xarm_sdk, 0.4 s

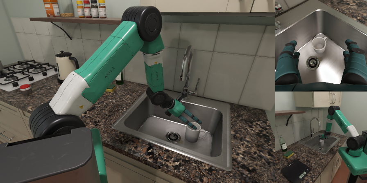R 223 -555 939, 2 -76 -65, -100 -2 -1, 126, tips 19 -74 147, 18 74 147, -18 74 147, -18 -75 147. Camera -315 -108 1433, 84 -27 -47, -31 -95 0
arm.set_servo_cartesian([223.2, -555.0, 939.0, -179.4, -49.6, -89.2])
arm.set_gripper_position(850)
arm.move_thumb(18.9, -74.1, 146.8)
arm.move_index(18.4, 74.0, 146.6)
arm.move_middle(-18.4, 74.5, 146.7)
arm.move_ring(-18.4, -74.5, 146.7)

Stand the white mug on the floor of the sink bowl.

arm.set_servo_cartesian([216.8, -541.2, 976.9, -179.5, -49.6, -89.2])
arm.move_thumb(18.9, -73.7, 147.1)
arm.move_index(18.4, 73.3, 146.4)
arm.move_middle(-18.4, 74.4, 146.8)
arm.move_ring(-18.4, -74.6, 146.6)
